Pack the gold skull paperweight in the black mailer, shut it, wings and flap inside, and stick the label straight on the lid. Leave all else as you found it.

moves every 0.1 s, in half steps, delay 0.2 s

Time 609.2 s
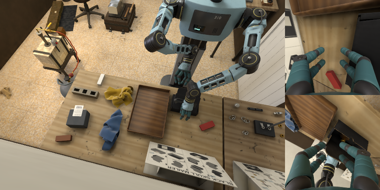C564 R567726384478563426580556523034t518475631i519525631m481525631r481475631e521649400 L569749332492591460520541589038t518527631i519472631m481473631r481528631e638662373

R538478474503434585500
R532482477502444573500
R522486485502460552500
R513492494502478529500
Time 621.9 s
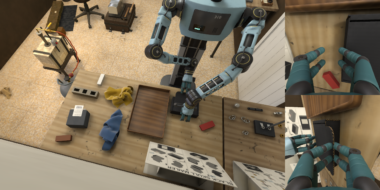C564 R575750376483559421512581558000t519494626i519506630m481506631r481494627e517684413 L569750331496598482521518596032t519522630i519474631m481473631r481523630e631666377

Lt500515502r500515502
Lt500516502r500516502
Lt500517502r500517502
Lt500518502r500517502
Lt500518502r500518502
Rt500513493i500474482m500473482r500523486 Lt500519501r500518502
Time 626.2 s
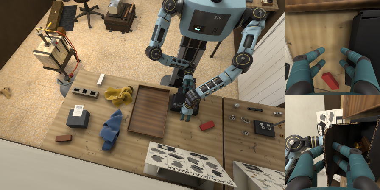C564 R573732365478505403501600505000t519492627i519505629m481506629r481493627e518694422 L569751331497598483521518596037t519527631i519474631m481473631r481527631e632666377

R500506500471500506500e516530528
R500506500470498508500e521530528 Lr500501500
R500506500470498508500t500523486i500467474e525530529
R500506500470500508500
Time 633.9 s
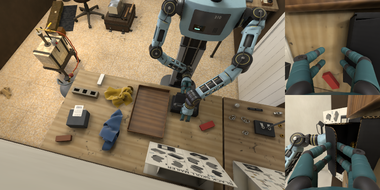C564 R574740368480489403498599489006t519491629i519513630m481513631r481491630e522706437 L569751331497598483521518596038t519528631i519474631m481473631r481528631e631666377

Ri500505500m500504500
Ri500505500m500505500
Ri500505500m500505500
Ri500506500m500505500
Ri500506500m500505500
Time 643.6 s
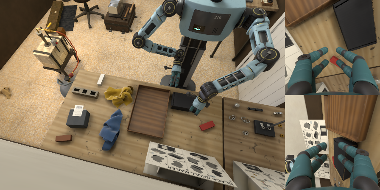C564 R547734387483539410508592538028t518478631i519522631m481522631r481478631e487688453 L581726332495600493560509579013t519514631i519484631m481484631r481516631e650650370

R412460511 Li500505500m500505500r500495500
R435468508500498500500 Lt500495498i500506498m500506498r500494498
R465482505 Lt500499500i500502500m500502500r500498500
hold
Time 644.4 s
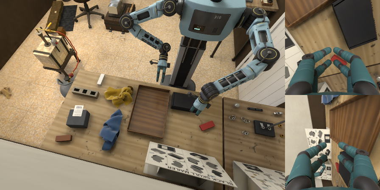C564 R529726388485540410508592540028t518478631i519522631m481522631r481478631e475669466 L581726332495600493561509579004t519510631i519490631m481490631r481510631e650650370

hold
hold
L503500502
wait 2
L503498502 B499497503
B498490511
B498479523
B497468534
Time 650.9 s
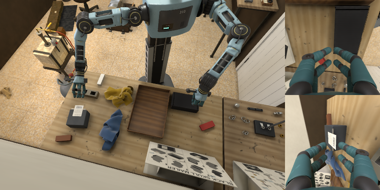C564 R389738363497543410502590543028t518478631i519522631m481522631r481478631e420646432 L584726346499600491518509598004t519510631i519490631m481490631r481510631e628650411

R501516487490500501500
R501530475483500502500
R501538466478500501500
R503536463481500501500
R503528463483500502500
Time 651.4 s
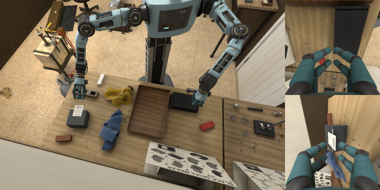C564 R389742359497535406501594535028t518478631i519522631m481522631r481478631e421655428 L584726346499600491518509598004t519510631i519490631m481490631r481510631e628650411

R502518464486500501500
R500510468490502501500
R501504475493502500500
R501502482495502501500
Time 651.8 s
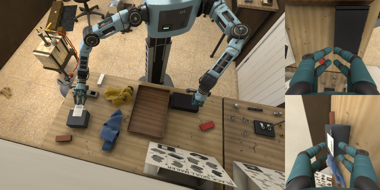C564 R389746353498527404501596527028t518478631i519522631m481522631r481478631e425666424 L584726346499600491518509598004t519510631i519490631m481490631r481510631e629650411

R502500489
hold
R502498501
hold
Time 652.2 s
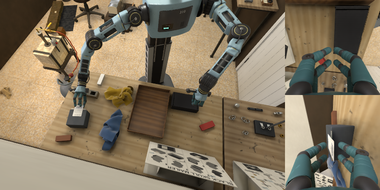C564 R389747349497524403501597524028t518478631i519522631m481522631r481478631e426669423 L584726346499600491518509598004t519510631i519490631m481490631r481510631e629650411

hold
Rt500506500i500494500m500494500r500505500
hold
Rt500506500i500494500m500494500r500505500
Rt500506500i500494500m500494500r500505500
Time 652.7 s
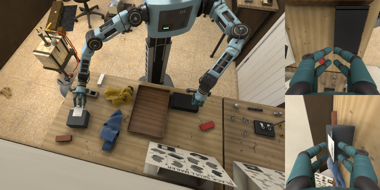C564 R389747349497524403500597524020t518482631i519519631m481518631r481481631e426669423 L584726346499600491518509598004t519510631i519490631m481490631r481510631e629650411

Rt500506500i500494500m500494500r500505500
Rt500506500i500494500m500494500r500505500
Rt500506500i500494500m500494500r500505500
Rt500506500i500494500m500494500r500505500
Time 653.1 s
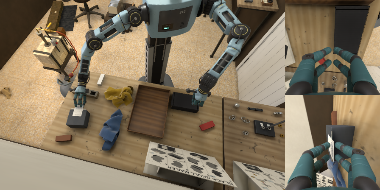C564 R389747349497524403500597524005t518490632i519511631m481511631r481487631e426669423 L584726346499600491518509598004t519510631i519490631m481490631r481510631e629650411

Rt500505500i500494500m500494500r500505500
Rr500505500
Rt500501499r500505500
R502496504t500505498i500495498m500496498r500503499
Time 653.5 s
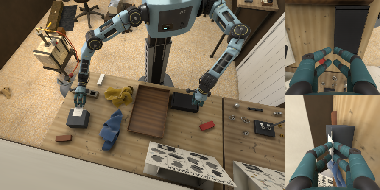C564 R389747349497524403500597524000t518493632i519508632m481506632r481491631e426669423 L584726346499600491518509598004t519510631i519490631m481490631r481510631e629650411

R502492508t500508496i500490495m500490495r500507496
R503486515t500511495i500486493m500486493r500511494
R502482524i500486493m500486493r500512494
R503476534
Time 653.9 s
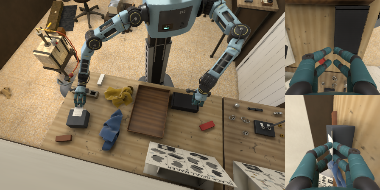C564 R389746350497524403501597524000t518494632i519506632m481505631r481493631e426667423 L584726345499600491518509598004t519510631i519490631m481490631r481510631e629650411

R504472537503500499500
R504468541
R504464544504498500500
R508460549505498499500
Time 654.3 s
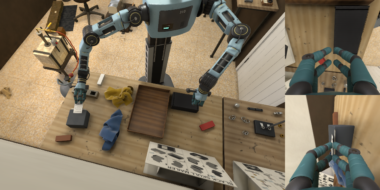C564 R389742356496525403501597525000t518495631i519506632m481505631r481493631e423660426 L584726346499600491518509598004t519510631i519490631m481490631r481510631e629650411

R515454550507498500500
R525446552507498500500
R529448545507498500500e492426537
R524458535507498500500
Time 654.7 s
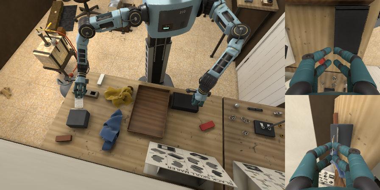C564 R391734365497530405501596530000t518495631i519506632m481505631r481493631e420648431 L584726346499600491518509598004t519510631i519490631m481490631r481510631e628650411

R516474521
R507486511
hold
hold
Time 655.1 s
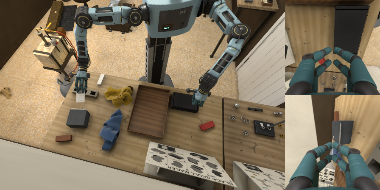C564 R394729369497533406501594533000t518495631i519506632m481505631r481493631e419639436 L584726346499600491518509598004t519510631i519490631m481490631r481510631e628650411

hold
hold
R530498501 Lt500512500i500488500m500488500r500512500
R560498500 Lt500524500i500477500m500476500r500524500
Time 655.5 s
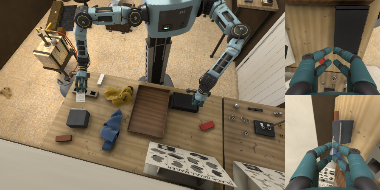C564 R394729369498533406501594533000t518495631i519506632m481505631r481493631e419639436 L584726346499600491518509598004t519510631i519490631m481490631r481510631e628650411

R601498501500502500500 Lt500524500i500476500m500476500r500524500
R632498500503502499500
R652500501503502499500
R660500500503502499500
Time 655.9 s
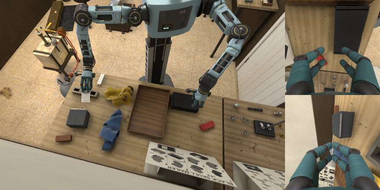C564 R409729369496533406501594533000t518495631i519506632m481505631r481493631e420636437 L584726346499600491518509598050t519534632i519468631m481468631r481532631e628650411

R660500500
R658500499503500499500
R658500499503500499500
R658500499504502498500
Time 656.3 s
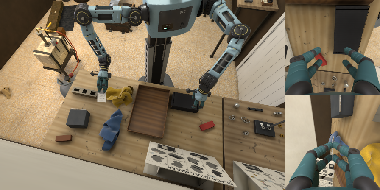C564 R440729369494535407502594535000t518495631i519506632m481505631r481493631e419638436 L584726346499600491518509598055t519536631i519465631m481465631r481535631e628650411

R657500501
R657502501503502499500
R657502501504502500500 L496500502
R658502499e545612427 L488504500
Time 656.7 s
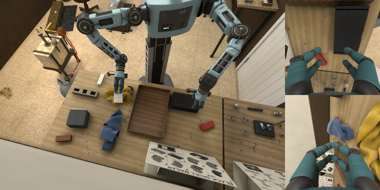C564 R465730369493537407503593537000t518495631i519506632m481505631r481493631e421651428 L584726346499600491518509598055t519536631i519465631m481465631r481535631e628650411

R659502502504502500500e565618420 L475508499
R660500500503502499500e584618419 L463512497
R657502501503502499500e603616426 L455516494500502500500
R657502501504502498500t501508496i500486492r500512494 L450518494
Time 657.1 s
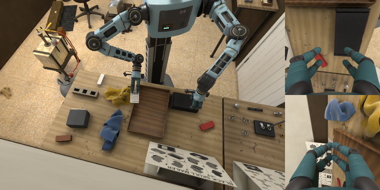C564 R496730368491539409504592539000t518495631i519506632m481505631r481493631e431672415 L579727345499600491518509598055t519536631i519465631m481465631r481535631e625651409

R659502502505502499500 L449518496499502502500
R659502502505504499500 L452516495
R660502503505504499500 L460512497
R659502502505504499500 L469510498
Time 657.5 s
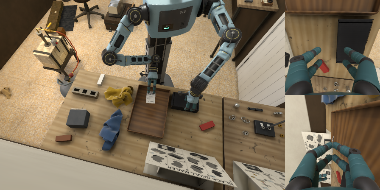C564 R524731368489542410505591542000t519495631i519507631m481505631r481493631e454690405 L570731343498600492519509598055t519536631i519465631m481465631r481535631e617654407

R659504502505502499500
R659506502505504499500e657526497 L492502502
R656508503508504498500
R647510502509506496500 L501498503
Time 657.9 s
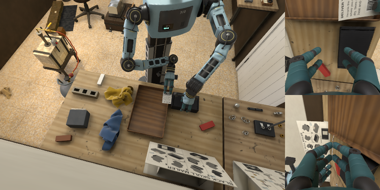C564 R549733368486544412506590544000t519495631i519507631m481505631r481493631e482700403 L567732343498600491519509598055t519536631i519465631m481465631r481535631e612656407

R615510502509504496500
R575508502508504498500
R536504502
R513502501
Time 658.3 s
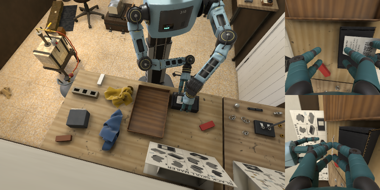C564 R571734368482549415509587548000t519495631i519507631m481505631r481493631e504700407 L567732343498600491519509598055t519536631i519465631m481465631r481535631e612655407

hold
hold
hold
hold
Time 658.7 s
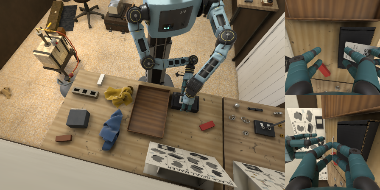C564 R572735368483550415509587549000t519495631i519507631m481505631r481493631e506700407 L567732343498600491519509598055t519536631i519465631m481465631r481535631e612655407

hold
hold
R496500500
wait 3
R499504502t499507497 L501502503
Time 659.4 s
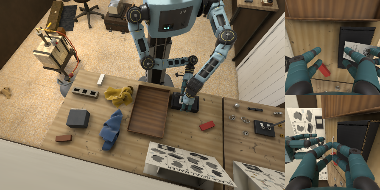C564 R572735368483550415510587549000t519495631i519507631m481505631r481493631e506700407 L567732343498600491519509598055t519536631i519465631m481465631r481535631e613655407

R499510502 L501504503
R501518503 L501508505
R501524503500498500500 L502510508
R501526503 L504518509
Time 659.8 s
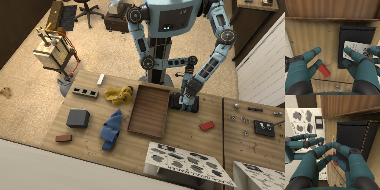C564 R572737368483550415510587549000t518495631i519507631m481505631r481493631e506700407 L567733343498600491519509598055t519536631i519465631m481465631r481535631e613656407

R500526504 L503524511
R500524507 L501530510
R499520509 L501532510
R499518509 L500534512
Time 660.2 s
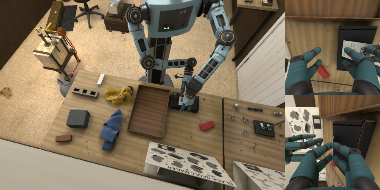C564 R572742368483550415509587549000t518495631i519507631m481505631r481493631e506701409 L568737344498600491519509598055t519536631i519465631m481465631r481535631e613658407

R499516509 L502536513
R500514507 L501534510
R500510504 L501530510
L500524507
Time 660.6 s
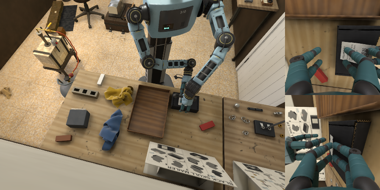C564 R572745369483550415509587549000t518495631i519507631m481505631r481493631e507702410 L568744346498600491519509598055t519536631i519465631m481465631r481535631e613661408

L500520504
L500516504
L500514504
L501510503
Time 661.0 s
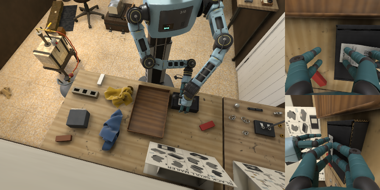C564 R572746369484550415509587549000t518495631i519506631m481505631r481493631e507702411 L568747346498600491519509598055t519536631i519465631m481465631r481536631e612663408

L499510502
L499510502
hold
R501498503
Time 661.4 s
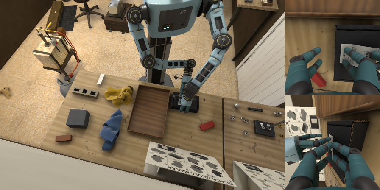C564 R572746369483550415509587549000t518495631i519506631m481505631r481493631e507702411 L568748347498600492519508598055t519535631i519465631m481465631r481535630e611664408

Lr500501501
hold
Ri500486493m500486492 Lr500502501
hold
Rt500506498i500490496m500490495r500509496 Lr500502502
Rt500502500i500496499m500496499r500503499 Lt500501500
R501496503t500499500i500501500m500501500r500499500
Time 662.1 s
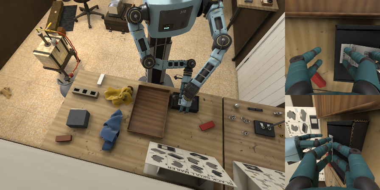C564 R572746369483550415509587549000t518495631i519507631m481505631r481493631e507702411 L568748347498600492519508598055t519536631i519465631m481465631r481535631e611664408

Rt500497500i500503500m500503500r500497500
Rt500495499i500505499m500505499r500495499 Lt500499500r500502501
R499498502t500490499i500509499m500510499r500492500
Rt500493500i500506500m500510499r500495501
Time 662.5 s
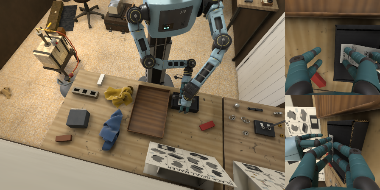C564 R572745369483550415509587549002t518492631i519509631m481509632r481491631e507702411 L568748347499600492519508598055t519536631i519465631m481465631r481535631e611664408

Rm500508499r500497501
hold
Rr500499500
R499496502m500499499 Lr500503500
